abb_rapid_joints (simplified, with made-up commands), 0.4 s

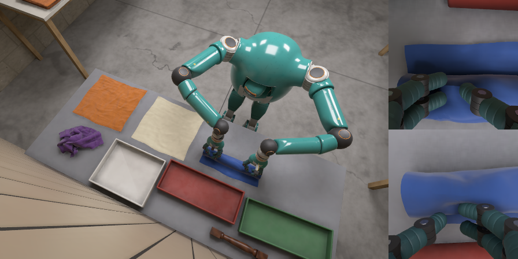R joints 113 53 -91 99 81 -70 -16, 565 -100 55, 26 0 -97, 0 100 0, 12, tips 0 -15 145, 12 13 146, -12 15 147. L joints 104 56 -79 100 -103 76 -22, 567 124 55, 25 0 -97, -1 -100 0, 13, tips 0 15 145, 12 -15 147, -12 -14 146. Torso joints 410. Base. Camera 922 -72 1116, -39 -15 -91, -40 92 2
T_ROB_R: MoveAbsJ [113.2,52.8,-90.9,98.8,81.5,-69.7,-16.2], v10, fine, tool0;
T_ROB_R: g_MoveTo 12.3;
T_ROB_R: Set_thumb [0.0,-15.4,145.3];
T_ROB_R: Set_index [11.5,13.3,145.9];
T_ROB_R: Set_middle [-11.5,14.6,146.7];
T_ROB_L: MoveAbsJ [104.3,55.8,-79.3,99.6,-102.5,76.4,-21.5], v10, fine, tool0;
T_ROB_L: g_MoveTo 12.5;
T_ROB_L: Set_thumb [0.0,15.2,145.3];
T_ROB_L: Set_index [11.5,-14.5,146.7];
T_ROB_L: Set_middle [-11.5,-14.2,145.8];
Set_torso [409.9];
Set_base [0.0,0.0,0.0];

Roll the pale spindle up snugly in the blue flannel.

T_ROB_R: MoveAbsJ [113.1,52.2,-90.9,97.2,81.6,-69.7,-17.2], v20, fine, tool0;
T_ROB_R: g_MoveTo 15.0;
T_ROB_R: Set_thumb [0.0,-15.2,145.2];
T_ROB_R: Set_index [11.5,17.8,147.9];
T_ROB_R: Set_middle [-11.5,14.6,146.4];
T_ROB_L: MoveAbsJ [104.2,55.2,-79.3,98.1,-102.4,76.1,-22.5], v20, fine, tool0;
T_ROB_L: g_MoveTo 13.7;
T_ROB_L: Set_thumb [0.0,15.5,145.4];
T_ROB_L: Set_index [11.5,-14.1,145.9];
T_ROB_L: Set_middle [-11.5,-16.2,147.5];
Set_base [0.0,0.1,0.0];
